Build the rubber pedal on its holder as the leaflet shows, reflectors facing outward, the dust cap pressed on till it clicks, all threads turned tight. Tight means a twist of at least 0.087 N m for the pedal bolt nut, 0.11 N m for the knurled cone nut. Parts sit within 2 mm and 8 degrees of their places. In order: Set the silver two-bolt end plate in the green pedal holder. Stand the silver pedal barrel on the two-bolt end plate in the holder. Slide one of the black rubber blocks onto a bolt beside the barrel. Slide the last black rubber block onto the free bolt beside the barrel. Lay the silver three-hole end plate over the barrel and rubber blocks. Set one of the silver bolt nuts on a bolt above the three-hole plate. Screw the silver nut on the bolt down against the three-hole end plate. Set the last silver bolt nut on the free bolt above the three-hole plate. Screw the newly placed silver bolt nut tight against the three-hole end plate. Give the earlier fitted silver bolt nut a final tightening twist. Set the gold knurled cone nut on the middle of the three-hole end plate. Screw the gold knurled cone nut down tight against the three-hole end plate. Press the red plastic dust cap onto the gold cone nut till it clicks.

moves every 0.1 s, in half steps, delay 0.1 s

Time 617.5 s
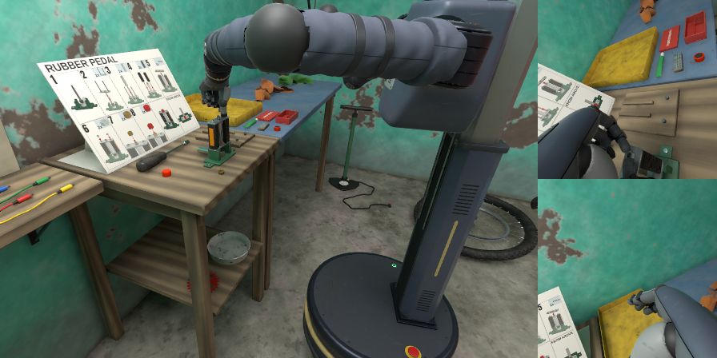C528 R497528545426557464452493588096t515488623i521606624m504606625r487607622l472604602e588560577 L467571466500600499542499409004t517469607i519443608m507456565r490457558l478459552e503509370

L501498498500428500500t500499499i500498500
L500500500500420500500i500497500m500501504r500502503l500500502
L500500500500414500500t500498500m500500506r500502504l501503503
L502498500500410502500m500500506r500500504l501502504
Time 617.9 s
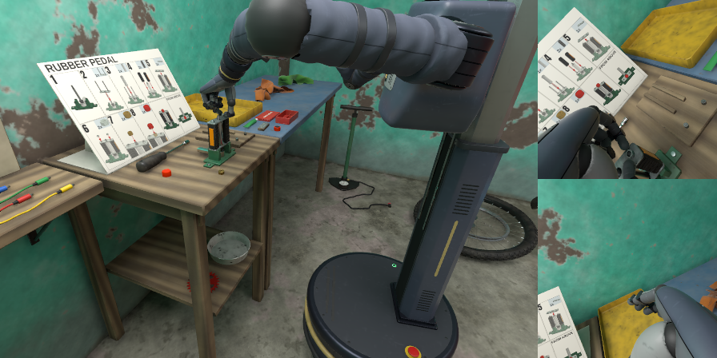C528 R497528545426557464452493588096t515488623i521606624m504606625r487607622l472604602e588560577 L467571466501600500580499440006t517469606i518440608m507456566r490458559l478459553e502507373

L504498499500406500500m500500505r500500503l500500503e485492574
L504500499498404500500l500500503
L504502499498406500500r500500502
L504502501498416499500r500500502e494506578
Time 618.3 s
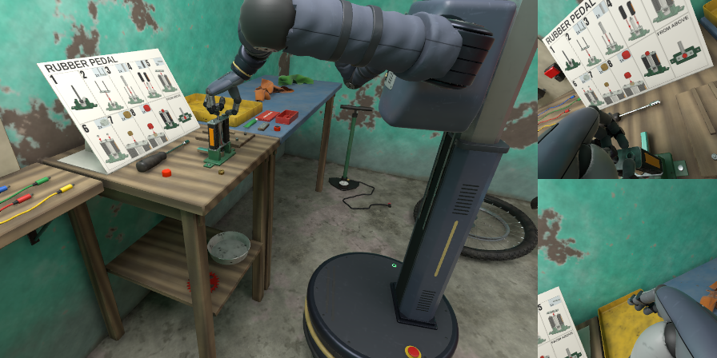C528 R497528545426557465452493588096t515488623i521606624m504606625r487607622l472604602e588559577 L467570465500600501600500506005t517468607i518438608m507456573r490459563l478460558e499506387

L504502499498430499500l501500501
L502500500500452498500r500501501
L502500500500472498500l500500501
L502500500498486500500
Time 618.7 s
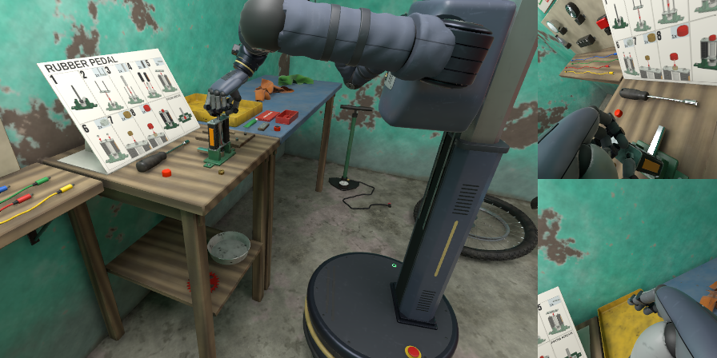C528 R497528545426557464452493588096t515488623i521606624m504606625r487607622l472604602e588559577 L468571465500600501583500555005t517468607i518438608m507456573r490459565l479461559e498508400

L502502500
hold
Lm500500501
Lt500495500i500505500
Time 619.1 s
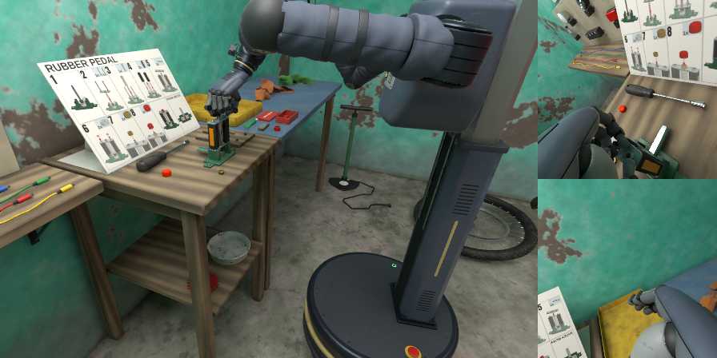C528 R497528545426557464452493588096t515488623i521606624m504606625r487607622l472604602e588559577 L468571465499600500580501560005t517468607i518438608m507456574r490460566l478461560e498508402

hold
L500500500501502498500t500501500i500506500
Li501506500
L500500498500502500500t500500499i500502499
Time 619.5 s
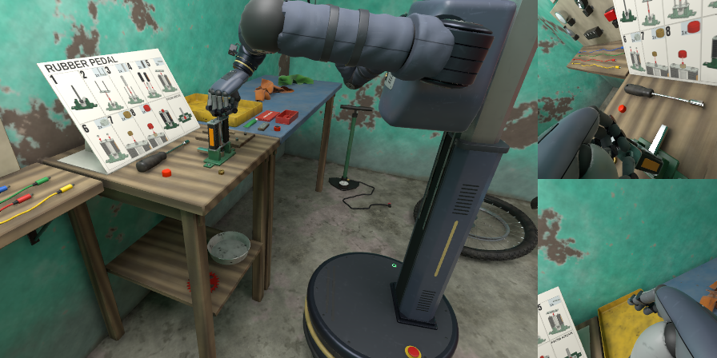C528 R497528545426557464452493588096t515488623i521606624m504606625r487607622l472604602e588559577 L468571465500600500580500560001t517466607i518443609m507457574r490460566l478461560e498508402

L500500500t501496498i501503497m500500498r500500498l501500498
L500500502500504500500t501495497m500500497r500500497
L500500500500508500500t501495498i501504498m500500497l501500497
L500500500500516500500m500500497r500500497
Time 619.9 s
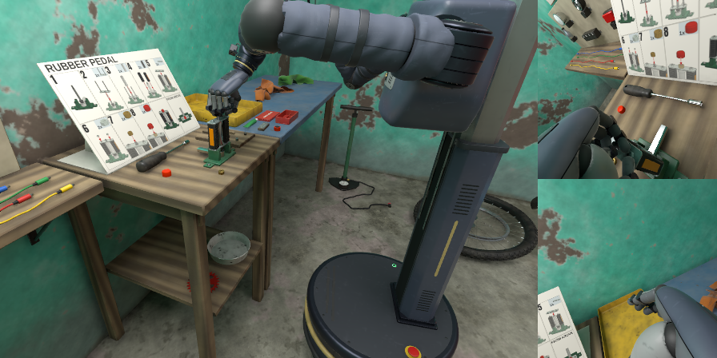C528 R497528545426557464452493588096t515488623i521606624m504606625r487607622l472604602e588559577 L468571465500600500582500557000t518465606i519445608m507456572r490460563l479461558e498508401

L498500500500540500500m500500497r500500497l501500497e501490469
L496500501500568500500m500500497r500500497
L496500501502592500500m500500497r500500497l500500498e506490416
L496500501502608500500m500500497r500500497l500500498
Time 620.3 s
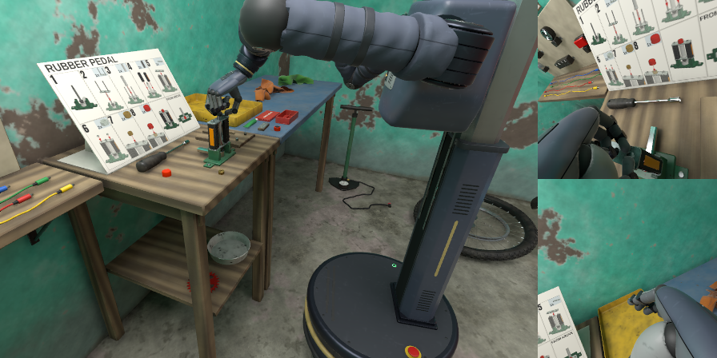C528 R497528545426557464452493588096t515488623i521606624m504606625r487607622l472604602e588560577 L468571465501600500598500522000t517465606i519445608m507456568r491460560l480461555e498506394

L496500501500612500500e515504410
L499502502500608500500m500500497r499499498l500499498e517494428
L499500502502592501500
L499500502502578500500
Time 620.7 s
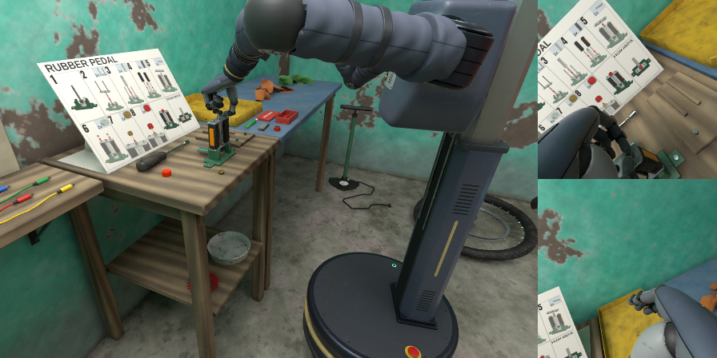C528 R497528545426557464452493588096t515488623i521606624m504606625r487607622l472604602e588560577 L467571466500600499582499443000t518465606i519445608m507456565r490460557l479460552e501505376

L499500502502572500500m500499499r500498499l500499499e506510476
L499500502502570500500
L499500502502570500500
L500500502502562500500
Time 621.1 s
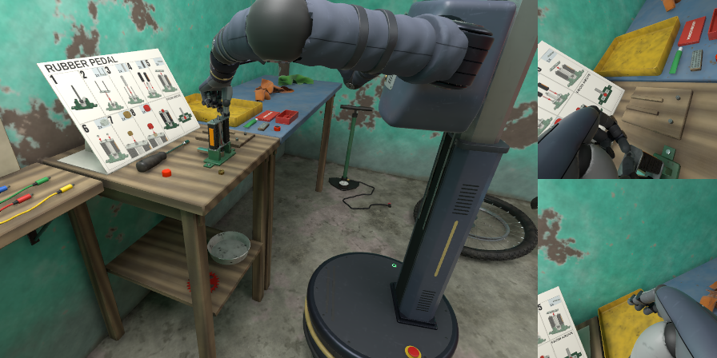C528 R497528545426557464452493588096t515488623i521606624m504606625r487607622l472604602e588560577 L467570467501600500534500406000t518466606i519445608m507455563r490458556l478459551e502510370

L500502502500544502500
L500502500500528502500t500494498i501505498r499499500l500499500
hold
L500502500
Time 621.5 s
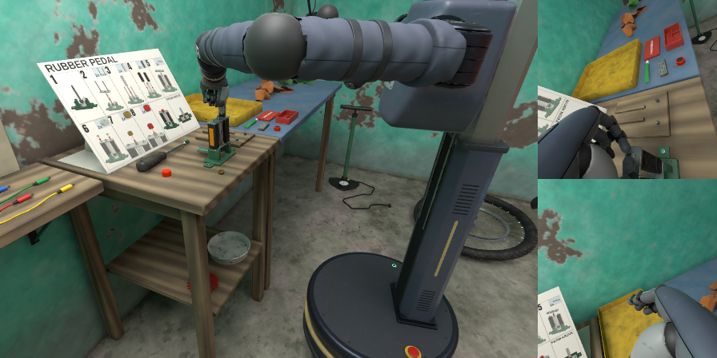C528 R497528545426557464452493588096t515488623i521606624m504606625r487607622l472604602e588560577 L467570467500600501512501401000t518465606i519445608m507455563r490457556l478458551e502514371

hold
hold
L500502500498496500500t500497499i500503499
L500502498498488500500t500499500i500501500
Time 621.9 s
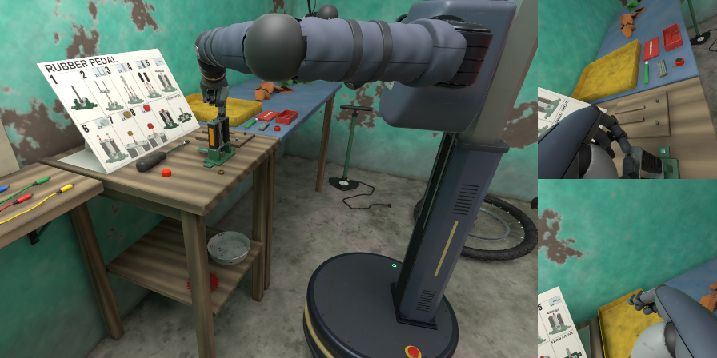C528 R497528545426557464452493588096t515488623i521606624m504606625r487607622l472604602e588560577 L467570467500600501512501401000t518465607i519445608m507455563r489457556l478458551e502515371

L500502498500466500500t500501500i500499500
L499502496500444498500t500503501i500497500
L499502496500434498500t500505501i500495500e505468495
L500500498500432500500t500503500e502482500
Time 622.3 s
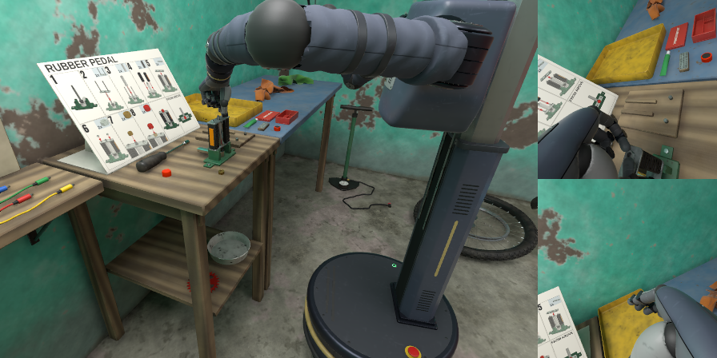C528 R497528545426557464452493588096t515488623i521606624m504606625r487607622l472604602e588560577 L467571466501600500542499409003t517467607i519443608m507455563r489457556l478458551e502510370

L502498500500428500500t500500499i499496500m500500502r500501501l500501501
L502498500500420500500m500501506r500500503l500500503
L501500498498414500500m500502507r500501504l500501504
L501500498498410500500t500499500m499501507r501503504l501502506e486490559
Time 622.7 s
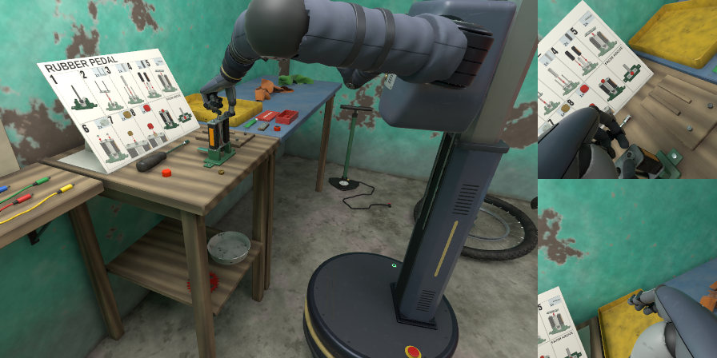C528 R497528545426557464452493588096t515488623i521606624m504606625r487607622l472604602e588560577 L467571466501600500589499454005t517468606i518438608m507457569r490458559l478459554e501507375

L502500500500406500500m499500505r501502504l501502504
L504500499498404500500r500501503l501500502e487492583
L504502499498406500500l500500502
L504500499498416499500r500500502l500500501
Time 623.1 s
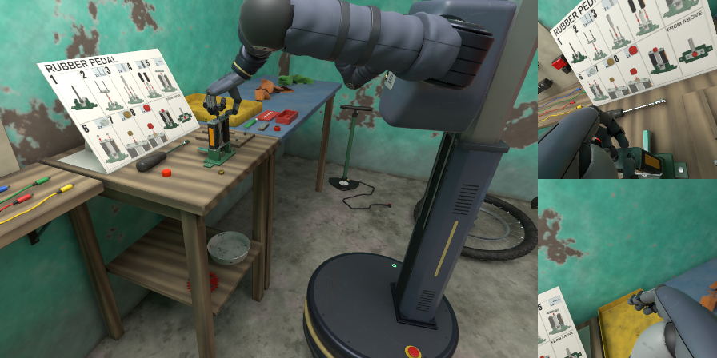C528 R497528545426557465452493588096t515488623i521606624m504606625r487607622l472604602e588560577 L467570465500600501599500515005t517468607i518438608m506457573r490460563l478460558e499505387

L504502499498430499500r500500502
L502502500498452499500r500500502l501501501
L502502500500472498500e501500529
L502502500500486500500
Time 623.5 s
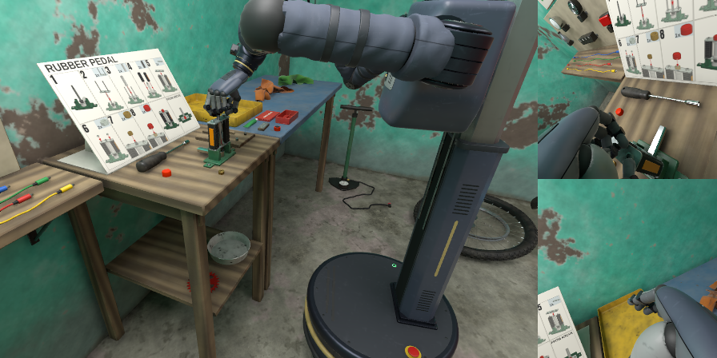C528 R497528545426557464452493588096t515488623i521606624m504606625r487607622l472604602e588560577 L468571465500600500582500557005t517468607i518438608m506457573r490460565l479461560e498508400

hold
hold
L500500500500502498500t500495500i500506500m500500501
Lt501500500
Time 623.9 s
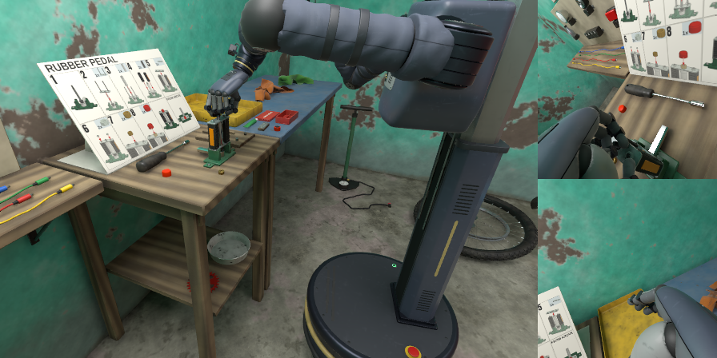C528 R497528545426557464452493588096t515488623i521606624m504606625r487607622l472604602e588560577 L468571465500600500580500560005t517468607i518438608m506457573r490460566l479461560e498507402

Lt500501500i500506500
L500500500500502500500i501506499
Li500502499
L502500500500504500500t500497499i500503498m500499499l500500499
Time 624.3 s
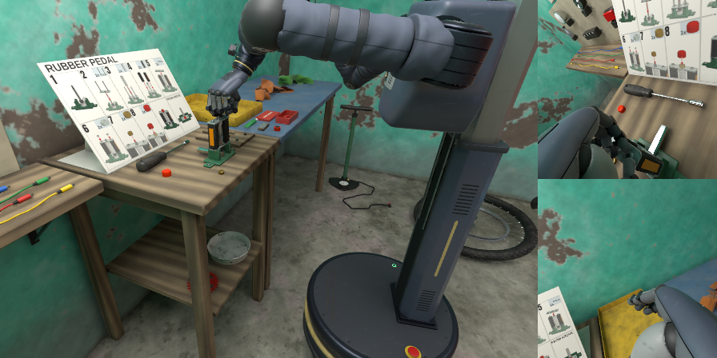C528 R497528545426557464452493588096t515488623i521606624m504606625r487607622l472604602e588560577 L468571465500600500581500559001t517468607i519445609m506457574r490460566l479461560e498507402

L502500500500506500500t501495498i501504497m500500497r500500497l500500497
L500500500500514500500m500500497l501500497
L498500500500538500500t500495498i501505497m500500497r500500497
L498500500500566500500m500500497r500500497l501499497
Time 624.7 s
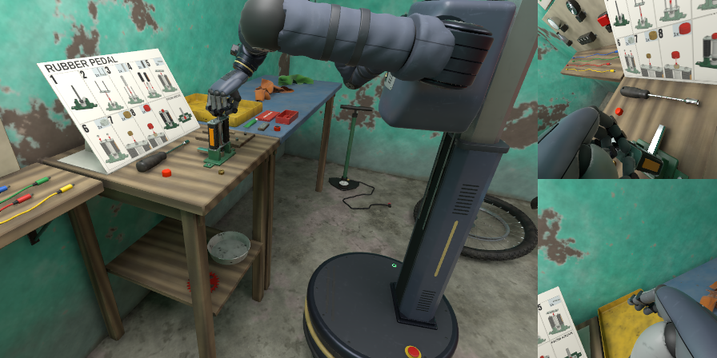C528 R497528545426557464452493588096t515488623i521606624m504606625r487607622l472604602e588560577 L468571465501600500586500551000t518466606i519445608m506457571r490460563l479461557e498507400

L496500501500590500500m500500497e505490420
L496500501502606500500m500500497r500500497l500500498
L498500500502612500500m500500497r500499497l500500498e515504408
L499500502502610500500e518496422
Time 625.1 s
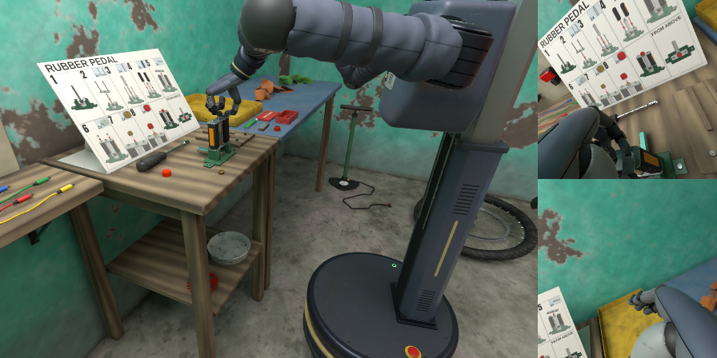C528 R497528545426557464452493588096t515488623i521606624m504606625r487607622l472604602e588560577 L467571466501600500598499482000t518466606i519445608m506457567r490460560l479461554e499506384

L499500502502594500500m500500497r500499498l500499498
L499500502502580501500e510500467
L499500502502572500500
L499500502502570500500m500499499r499499499l500499499
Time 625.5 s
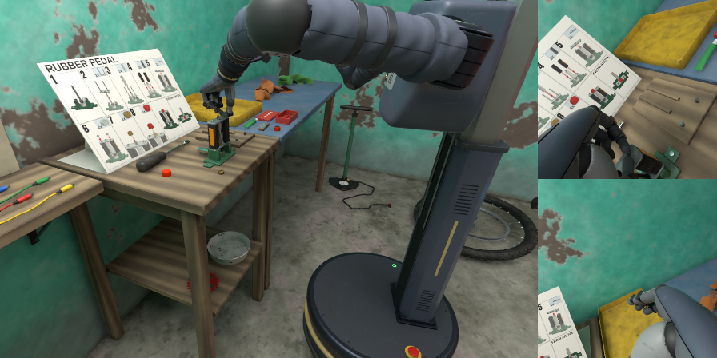C528 R497528545426557464452493588096t515488623i521606624m504606625r487607622l472604602e588560577 L467571466500600499564499423000t518466606i519445608m506457564r490459557l479460552e502505372

L499500502502570500500
L499500502502562500500
L498500500500546500500m500499499r500498499
L500500500500530500500
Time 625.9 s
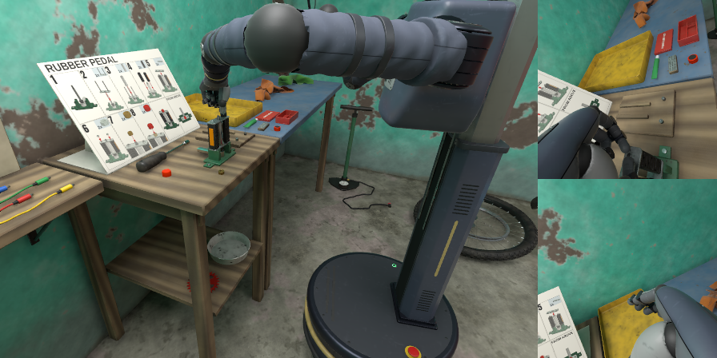C528 R497528545426557464452493588096t515488623i521606624m504606625r487607622l472604602e588560577 L467571467501600500521500402000t518466606i519445608m506456563r490458556l478459551e502512371

hold
hold
hold
L500502500500496500500t500497499i500503499
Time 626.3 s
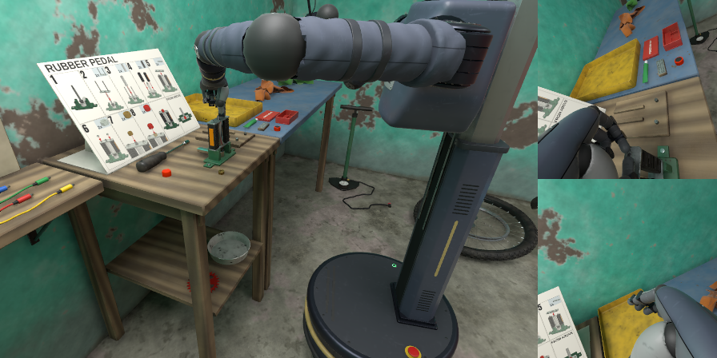C528 R497528545426557464452493588096t515488623i521606624m504606625r487607622l472604602e588560577 L467571467501600500512500401001t518466606i519445608m506455562r490457556l478459551e502514372

L500502500500488500500t500499500i500501500
L500500498500466500500t500501500i500499500
L500500498500446500500t501503501i500497500
L501500496498436500500t500504501i499496500e503470497
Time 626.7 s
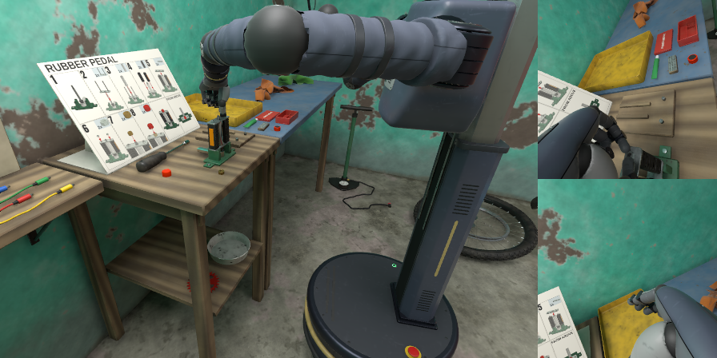C528 R497528545426557464452493588096t515488623i521606624m504606625r487607622l472604602e588560577 L467571467501600500530499405001t517466606i519445608m506455562r490457556l478459551e502512371

L501500498498432500500t500503500
L501500498500426500500t500500499i500496500m500501505r500501502l501502502
L501498498500420500500t500498499i500497500m500501506r500502506l501502505
L502498500500414500500m500500506r500501504l500502505
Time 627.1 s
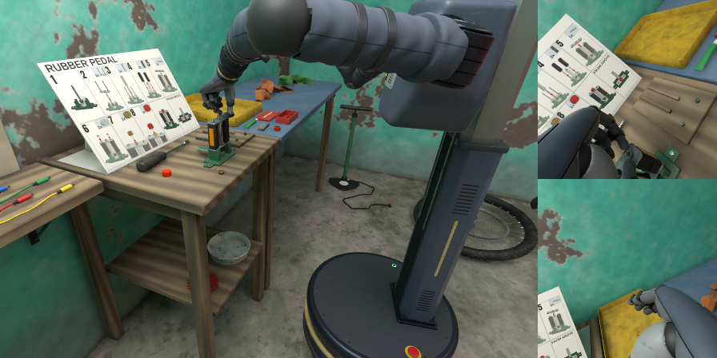C528 R497528545426557464452493588096t515488623i521606624m504606625r487607622l472604602e589559577 L467571466501600500575499434006t518469606i518440608m506456565r490458557l479460552e502507371

L502500500500408500500t500499500m500500506r500503504
L502500500498404500500m500501505r500502504l500500502
L502500500498404500500m500501504l501500502e487494583
L502500500498408500500m500500502
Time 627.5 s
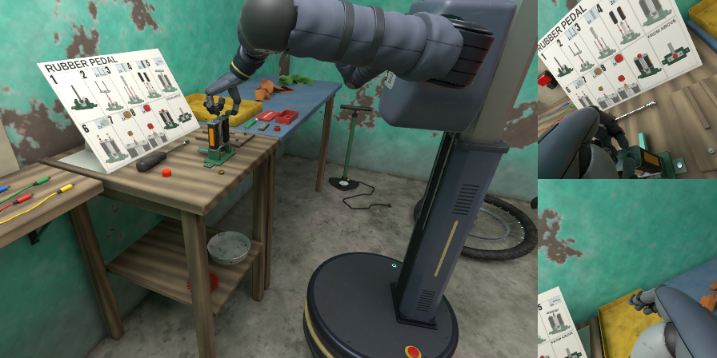C528 R497528545426557465452493588096t515488623i521606624m504606625r487607622l472604602e588559577 L467571465501600501600499497005t518468606i518438608m506457573r490461563l478461557e500506383

L504500499498416500500r500499501l500500502
L504502499498430499500r500499501
L504502499498452499500r500499501l500500501
L504502499498472499500r500500501
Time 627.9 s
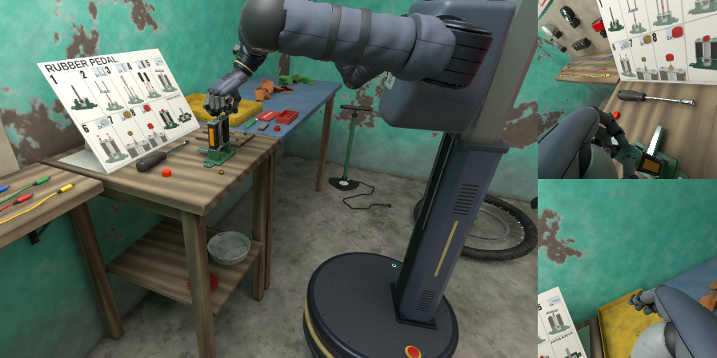C528 R497528545426557464452493588096t515488623i521606624m504606625r487607622l472604602e588560577 L468571465500600500585500552005t518468606i518438608m506456574r490460565l478461559e498507398

L502502500500486498500
hold
hold
L500500500500502500500t500495500i500505500e500494502
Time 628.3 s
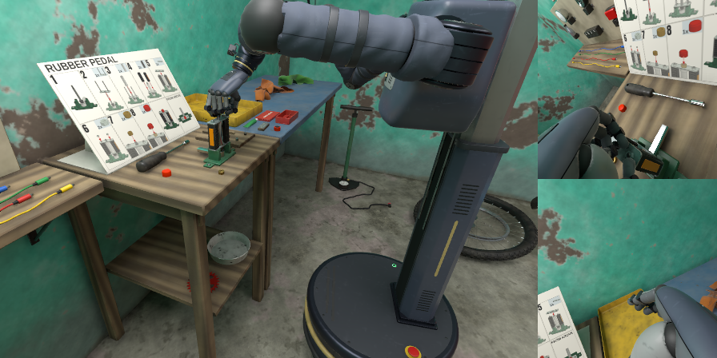C528 R497528545426557464452493588096t515488623i521606624m504606625r487607622l472604602e588560577 L468571465501600500580499560005t518468606i518438608m506456574r490460566l478461559e498508402

Le500494502
L500500500500502500500t500501500i501505500
L500500500500502500500i501505500
L500500498500502500500t500501499i500502499
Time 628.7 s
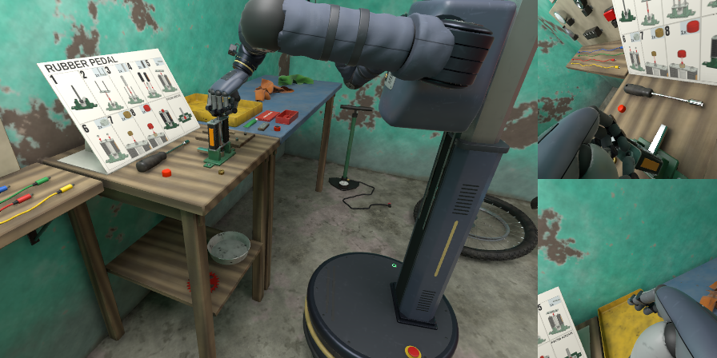C528 R497528545426557464452493588096t515488623i521606624m504606625r487607622l472604602e588559577 L468571465500600500581500559001t518466607i519443608m506456574r490460566l478461559e498508402

L500500500500504500500t500497498i500503497m500500498r500499498l501499499
L502500500500506500500t500495498i500503497m500500497r500500497l501500497
L500500500500514500500t500497499i500502499m500500497r500500497l501500497
L498500500500538500500t500496499i500504499m500500497r500500497
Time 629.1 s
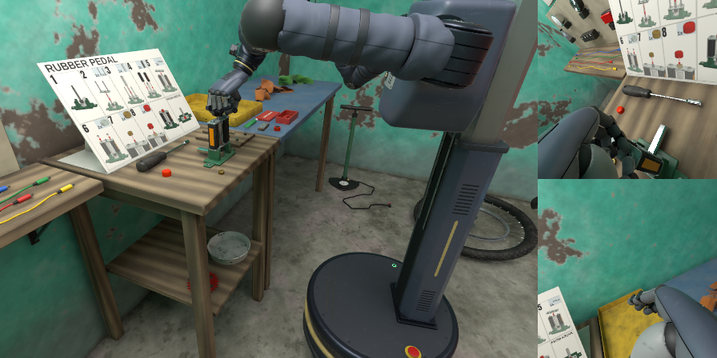C528 R497528545426557464452493588096t515488623i521606624m504606625r487607622l472604602e588559577 L468571465500600500583500556000t518466606i519445607m506456572r490460564l479461557e498507401

L498502500500566500500m500500497r500500497l500500498e502486442
L496502499500590500500t501496498i501505498m500500497r500500497l500500498
L496502501500606500500e510496407
L498502500502612500500m500500497r500499497l501499498
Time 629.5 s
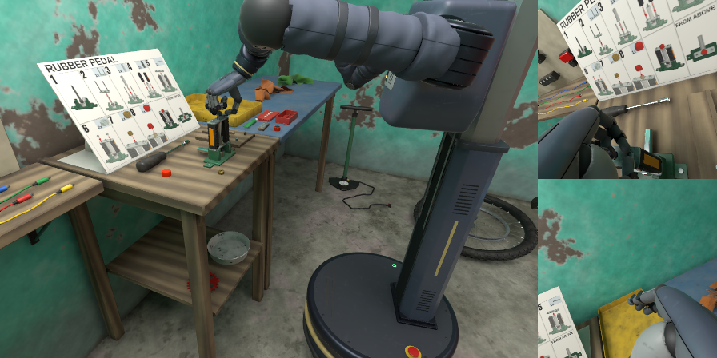C528 R497528545426557464452493588096t515488623i521606624m504606625r487607622l472604602e588560577 L467571466501600499600499504000t517465606i519445608m506456568r490460560l479461555e499505390

L499502502502610500500e517500420
L499502502502596500500m500500497l500499498
L499502502502580500500m500499497r499499498e510498467
L499502502502574500500
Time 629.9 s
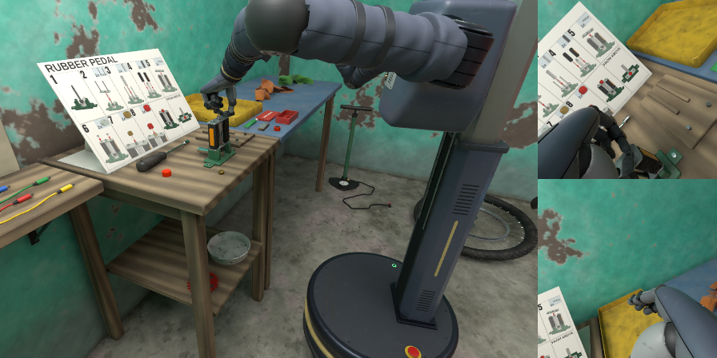C528 R497528545426557464452493588096t515488623i521606624m504606625r487607622l472604602e588559577 L467571466501600499574499433000t518465606i519445608m507456565r490459558l479460552e502505373

L499502502502570500500l500499499
L499500502502568500500
L500500502502562500500r500498499l500499499e496548499
L500502502500548500500
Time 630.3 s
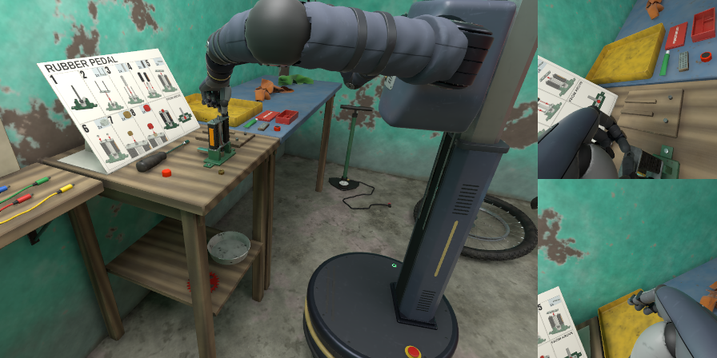C528 R497528545426557464452493588096t515488623i521606624m504606625r487607622l472604602e588560577 L467571467500600500530499405000t518465606i519445608m507455563r490458556l478459551e502509371

L500502502500530500500
hold
hold
L500502500500496500500i501504498
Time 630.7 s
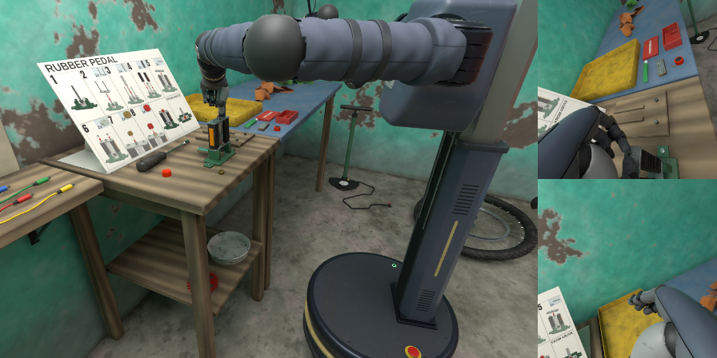C528 R497528545426557464452493588096t515488623i521606624m504606625r487607622l472604602e589559577 L467571467500600500512500401000t518465606i519445608m507455563r490457556l478458551e502515372

L500502500500488500500t500498499i500502499
L500502498500466500500t500501500i500499500
L500500498500446500500t500502500i499498500
L501500498498434500500t501504500i500497500
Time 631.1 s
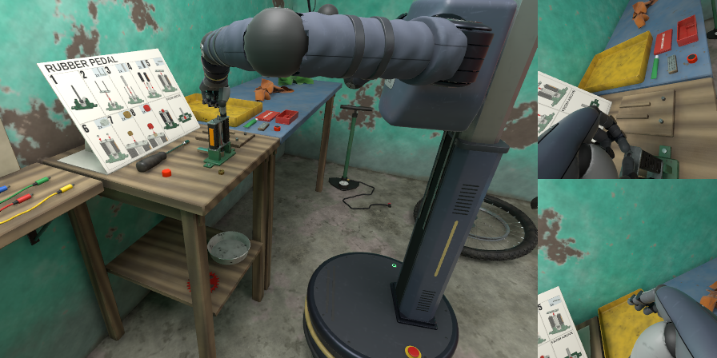C528 R497528545426557464452493588096t515488623i521606624m504606625r487607622l472604602e589559577 L467571467501600500530500405001t518466606i519444608m507455563r490457556l478458551e502513371

L501498498498430500500t500503500i500497500
L500498498500428500500t500501500
L500498498500420502500t500499500i500497500m500501504r500502504l500501503
L501500498500414500500m500502507r500501503
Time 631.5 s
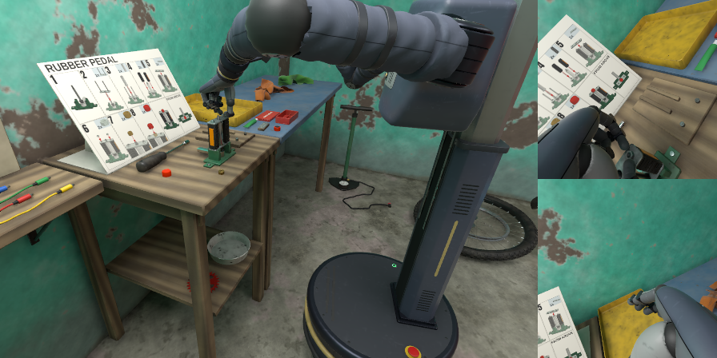C528 R497528545426557464452493588096t515488623i521606624m504606625r487607622l472604602e589559577 L467571466501600499575499433006t518469606i519441608m507455563r490457556l478458551e502506372

L502500500500410500500i499498500m500502507r500502506l501502506
L502500500498406500500m500500506r500500504l500501503
L504500499498404500500t500499501m500499504r500500504l500500503e487498583
L504500499498406500500m500500502r500500502l500500502
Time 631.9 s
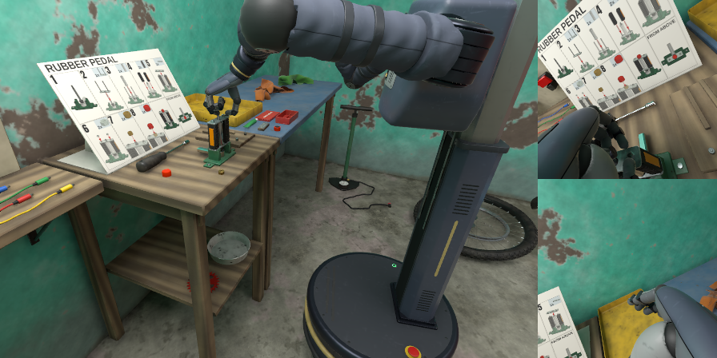C528 R497528545426557465452493588096t515488623i521606624m504606625r487607622l472604602e589559577 L467571465500600500600500497005t518468606i518438608m507457572r490459562l478460556e499506383

L504500499498416500500m500500502r500500502e495506580
L504502499500430498500
L504502499500452498500r500501501l501500501
L502502500498472499500r500501501
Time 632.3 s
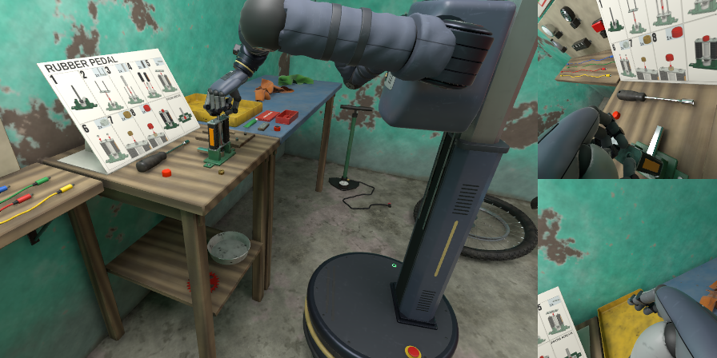C528 R497528545426557464453493588096t515488623i521606624m504606625r487607622l472604602e588560577 L468571465500600501585500552004t518467607i518438608m507457574r490459564l478460558e498507398

L502502500498486499500r500501501
Ll500501501
hold
hold
L500500500500502502500t500496499i501505500
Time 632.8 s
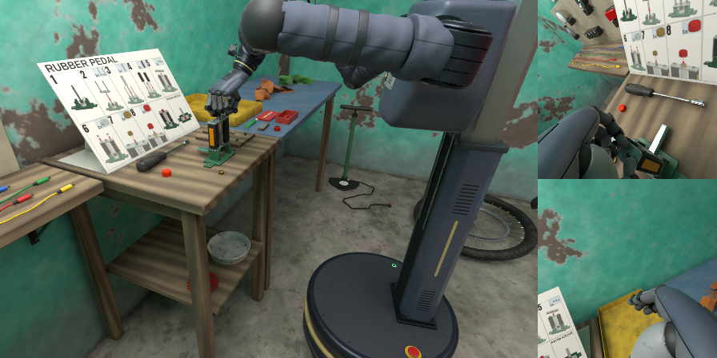C528 R497528545426557464452493588096t515488623i521606624m504606625r487607622l472604602e588560577 L468571465500600500580500560004t518467607i518438608m507457574r490460566l479461560e498508402

hold
L498500499502502500500t499500500i501505500
L498500499t499502500i500505500
L500500498500502500500t500502500i500505500
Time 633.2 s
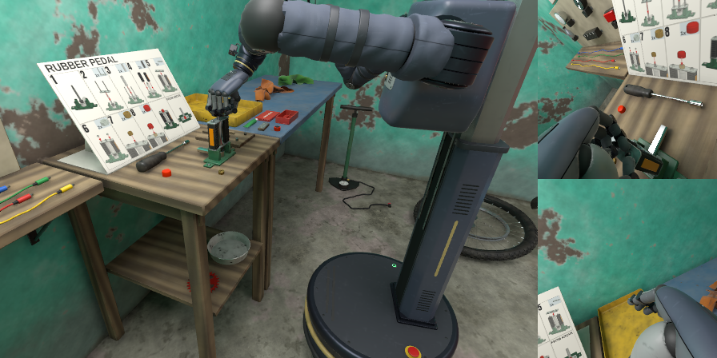C528 R497528545426557464452493588096t515488623i521606624m504606625r487607622l472604602e588560577 L468571465500600500581500559001t518466607i519443608m507457574r490460566l478461560e498508402

L500500500500504500500t500500499i500501499
L502502501500506500500t501496498i501502498m500500499r500500499l500499499e501492496
L502500500500514500500t501494497i501503497m500500497r500500497l501500497
L500500500500538500500t500495498l501499497
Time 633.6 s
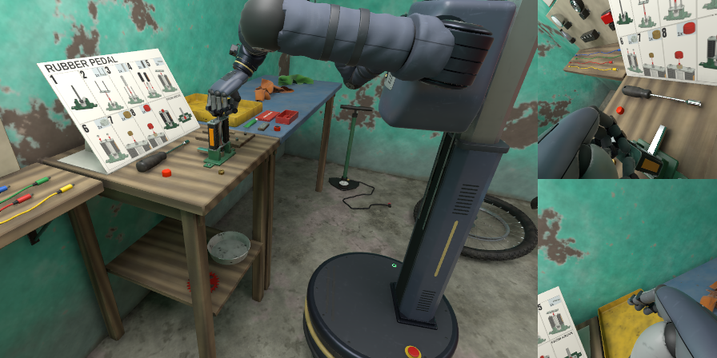C528 R497528545426557464452493588096t515488623i521606624m504606625r487607622l472604602e588560577 L468571465500600500583500556000t518466606i519445608m507457574r490460565l478461559e498507401

L498500500500566500500i501505498m500500497r500500497
L496500501500590500500t500496499m500500497r500500497l501500498e505490420
L496500501500606500500m500500497l500500498
L496500501500612500500m500500497r500500497l500500498e515504408
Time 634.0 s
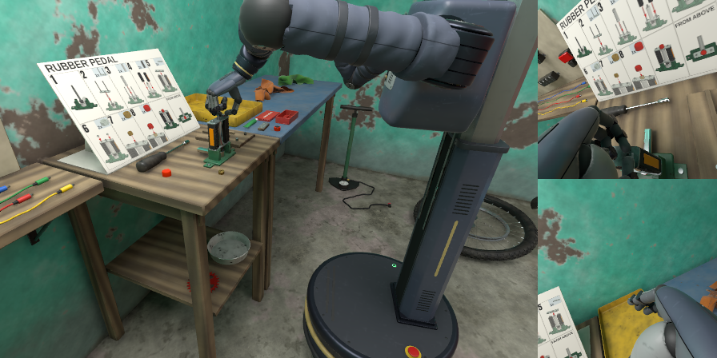C528 R497528545426557464452493588096t515488623i521606624m504606625r487607622l472604602e588560577 L467571466500600500600500503000t517465606i519445608m507457569r490460561l479461556e499505390

L499502502502608500500e518496422
L499500502502594500500i500505497m500500497r500499497l500499498
L499500502502578501500e510500467
L499502502502570500500m500500497l500499498
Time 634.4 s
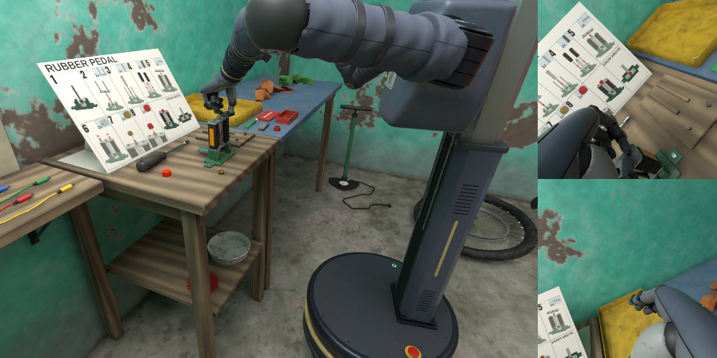C528 R497528545426557464452493588096t515488623i521606624m504606625r487607622l472604602e588559577 L467571466500600499574499433000t517465606i519445608m507457566r490460558l479460553e502505373

L499502502500568500500
L499502502500568500500m500499498r500499499l500499498
L499500502502564500500
L500500500502550500500
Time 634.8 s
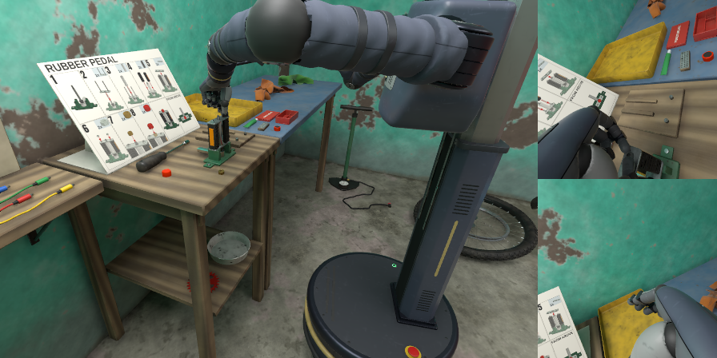C528 R497528545426557464452493588096t515488623i521606624m504606625r487607622l472604602e588560577 L467571467500600499531499405000t517466606i519445608m507456563r490459557l478459551e502509371

L500502500500532500500m500499500r499499499
hold
L500502500500504500500
hold
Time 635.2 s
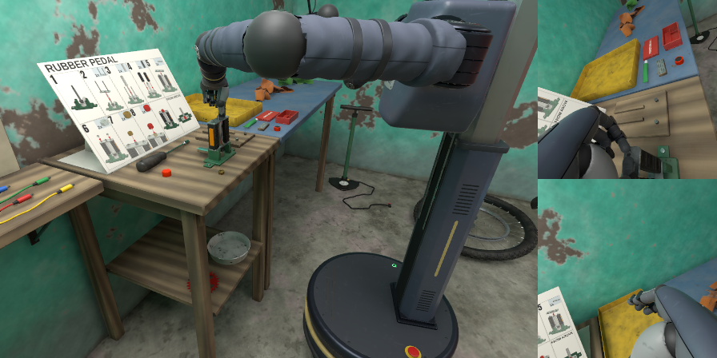C528 R497528545426557464452493588096t515488623i521606624m504606625r487607622l472604602e588560577 L467571467500600500512500401001t518466606i519445608m507455563r490458556l478458551e502514372

hold
L500502500500494500500t500497499i500503498
L500502498500486500500t500499500i500501500
L500500498500466500500t500501500i500499500
